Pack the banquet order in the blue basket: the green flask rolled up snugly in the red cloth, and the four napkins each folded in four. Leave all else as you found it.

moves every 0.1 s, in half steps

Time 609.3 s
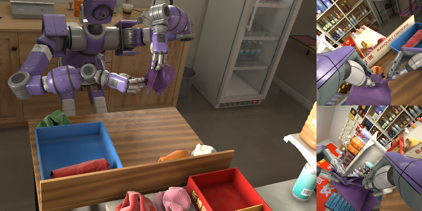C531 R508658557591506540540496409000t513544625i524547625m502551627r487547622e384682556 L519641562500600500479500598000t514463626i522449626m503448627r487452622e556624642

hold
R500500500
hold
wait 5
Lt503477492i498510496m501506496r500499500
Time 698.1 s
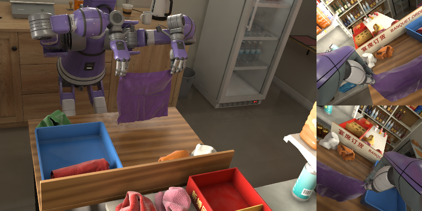C531 R488657567505600502538500407000t514543625i520551626m504550626r488547622e406615560 L543656589495600497462501593000t516458626i522447627m504454625r487453622e564642676

hold
hold
hold
L500502500
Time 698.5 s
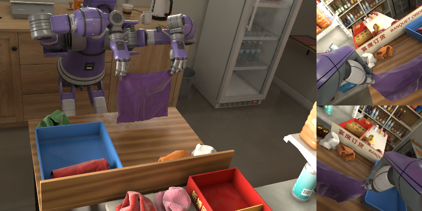C531 R488656567505600502538500407000t514543625i520551626m504550626r488547622e406615560 L543656589495600498463501593000t516458626i522447627m504454625r487453622e564642675

hold
hold
hold
hold
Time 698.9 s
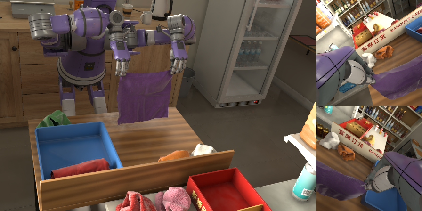C531 R488656567505600502538500407000t514543625i520551626m504550626r488547622e406615560 L543657589495600498463501593000t516458626i522447627m504454625r487453622e564642676

hold
hold
hold
hold
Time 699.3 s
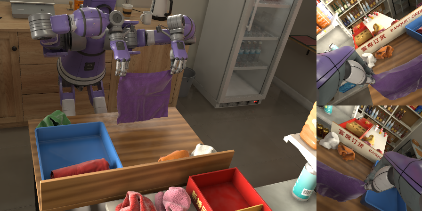C531 R488656567505600502538500407000t514543625i520551626m504550626r488547622e406615560 L543657589495600498463501593000t516458626i522447627m504454625r487453622e564642676

hold
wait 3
R498504499 L501504498
R498508496 L504508498
R498510493 L507510498
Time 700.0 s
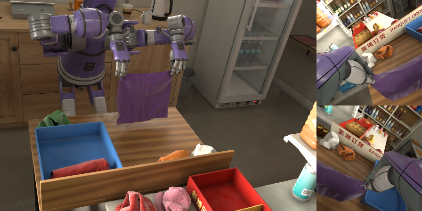C531 R487657566505600502538500407000t514543625i520551626m504550626r488547622e405616560 L544658589495600498463500593000t516458626i522447627m504454625r487453622e564642676

R498510493 L507510498
R497510495 L504510498
R498510496e494498500 L504510498
Re496496502
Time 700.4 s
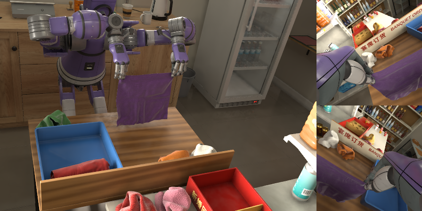C531 R487659565505600502538500407000t514543625i520551626m504550626r488547622e405617560 L545659589495600497463501593000t516458626i523447627m504454625r487453622e564643676

hold
hold
R498500499
hold
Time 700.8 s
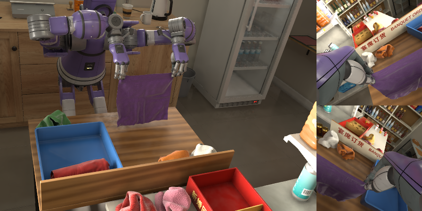C531 R487659565505600502538500407000t514543625i520551626m504550626r488547622e405616560 L545660589495600497463501593000t516458626i523447627m504454625r487453622e564643676

hold
hold
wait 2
R500502500 L500504500
R501516498 L501520496
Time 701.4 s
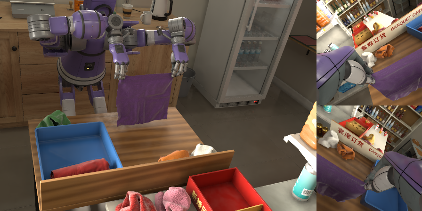C531 R487659565505600502538500407000t514543625i520551626m504550626r488547622e404616560 L545660589495600497463501593000t516458626i523447627m504454625r487453622e564643677

R502530494 L502538494
R505534488 L505542488
R507528482 L506536484
R511522475 L509524474
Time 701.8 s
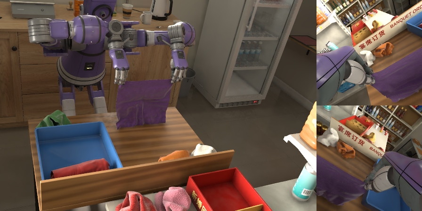C531 R488666563505600502538500407000t514543625i520551626m504550626r488547622e405620558 L546667586495600498463500593000t516458626i523447627m504454625r487453622e564645677

R515518465 L515518465
R517514456 L518514458
R518514452 L518514455
R517514456 L518514455
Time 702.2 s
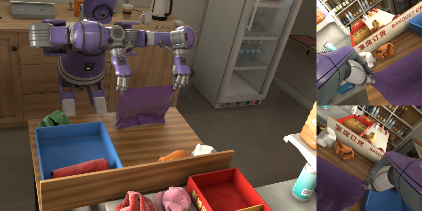C531 R491669555504600502538500407000t514543625i520551626m504550626r488547622e406624556 L549671578495600498463500593000t516458626i523447627m504454625r487453622e565645671

R517516459e505510497 L518516458500500500500
R517518459 L517518459
R516520461 L516520461
R514524462 L516522463
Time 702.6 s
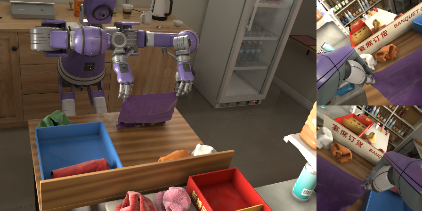C531 R495672547504600502538500407000t514543625i520551626m504550626r488547622e408626556 L553674570495600498463500593000t516458626i523447627m504454625r487453622e565645664

R516524463 L515524465
R516524463 L516524463
R513524464 L516526463
R513526464 L515526465
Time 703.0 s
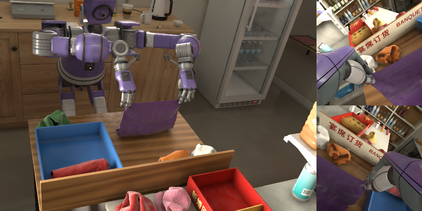C531 R498677539504600502538500407000t514543625i520551626m504550626r488547622e410631554 L556679562495600498463500593000t516458626i523447627m504454625r487453622e565646658

R515526465 L513526466e497500473
R515528465 L515526465e497498473
R513528466 L515526465
R515528465 L515528465
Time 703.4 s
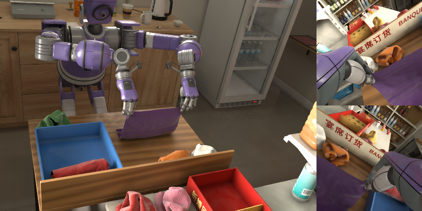C531 R501683532504600502538500407000t514543625i520551626m504550626r488547622e413635554 L559685555495600498463500593000t516458626i523447627m504454625r487453622e564646653

R515528465e516512500 L515528465
R515528465 L516528463
R513526464 L516528463
R513528464 L515528465
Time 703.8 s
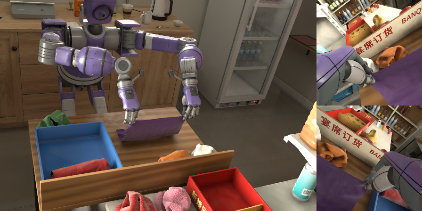C531 R503688525504600502538500407000t514543625i520551626m504550626r488547622e416638554 L561690549495600498463500593000t516458626i523447627m504454625r487453622e563648646

R515530465 L513528466
R513530466 L512530468
R512534471 L512532471
R510536477 L511536475
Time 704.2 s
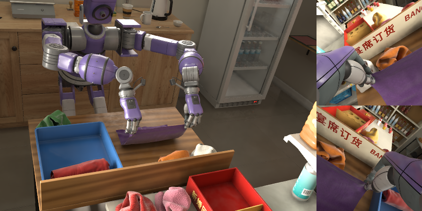C531 R506695517505600502538500407000t514543625i520551626m504550626r488547622e420643554 L564697541495600498463500593000t516458626i523447627m504454625r487453622e561650640

R509538481 L507538480
R506540484 L506542484e495512485
R505542488 L505540488e495506488
R502526494 L504526495e498506493
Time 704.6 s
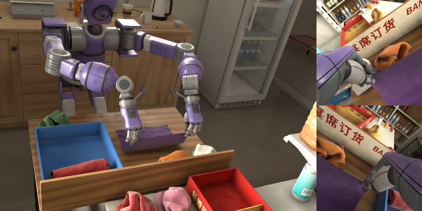C531 R508703514505600502538500407000t514543625i520551626m504550626r488547622e422648554 L566705537495600498463500593000t516458626i523447627m504454625r487453622e560653636

R501510498
hold
hold
hold
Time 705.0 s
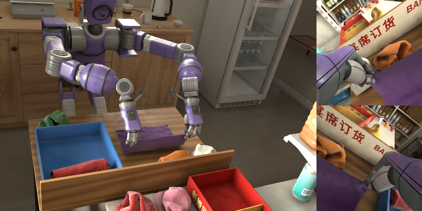C531 R508705514505600502538500407000t514543625i520551626m504550626r488547622e423649554 L566706537495600498463500593000t516458626i523447627m504454625r487453622e560653636

hold
R489490522496502499500 L492488522497500497500
R480480544491502495500e463474491 L482476542493500496500
R476478556488500495500e460472492 L477472557490500496500
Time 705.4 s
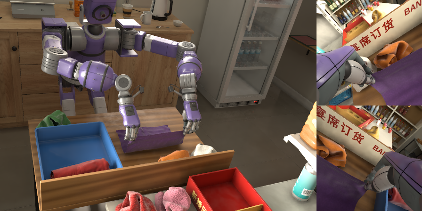C531 R506702519507600498537495407000t514543625i520551626m504550626r488547622e419647553 L564703543497600494463504593000t516458626i523447627m504454625r487453622e562652641

R477486557490500496500e466480494 L477480557490500496500
R478494553491500498500e474484496 L480490551490500496500
R481496550491500495500 L481496547490500496500
R479500548491500495500 L481500547490500496500
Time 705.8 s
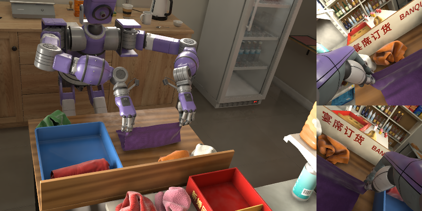C531 R501701530510599490537487408000t514543625i520551626m504550626r488547622e413643552 L559701553500599486463513592000t516458626i523447627m504454625r487453622e565652655

R480508551490500496500 L481506550490500496500
R479518548489500498500 L481516547490500496500
R481528550488500495500 L481528547488500495500
R481538547488500495500e501516498 L482538545488500495500
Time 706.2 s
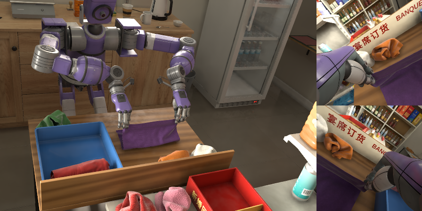C531 R497705540513597482536478409000t514543625i520551626m504550626r488547622e410645551 L555705562503597478463522590000t516458626i523447627m504454625r487453622e565655666

R482538542488500495500 L483540541488500495500
R486536538490500496500 L484538537490500496500
R487534534491500498500 L487534534493500496500
R488532529491500498500 L488530529493500496500
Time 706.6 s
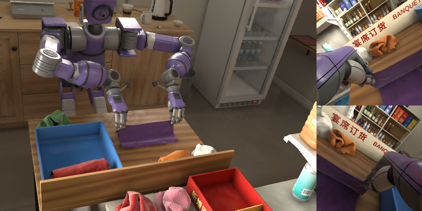C531 R494712547516596475536471411000t514543625i520551626m504550626r488547622e412649551 L552712570506596471464529589000t516458626i523447627m504454625r487453622e565658675

R489528528494500498500 L490528523493500496500
R489526525494500498500 L492526522494502498500
R490526523494500498500e511516502 L490526523493502499500
R492524522493500496500e517514504 L492524522493500499500
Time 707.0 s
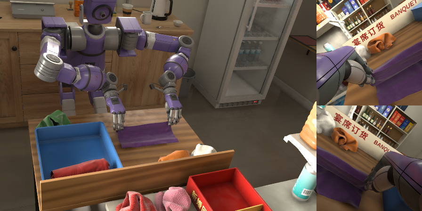C531 R492717552518594471535466413000t514543625i520551626m504550626r488547622e414654551 L550718574508594466465534587000t516458626i523447627m504454625r487453622e564659679

R492524522491500498500 L492524522493500496500
R490524521491500498500 L493522520493500496500
R491522519493500496500 L493522520493500496500
R491520519493500496500 L493520520493500496500
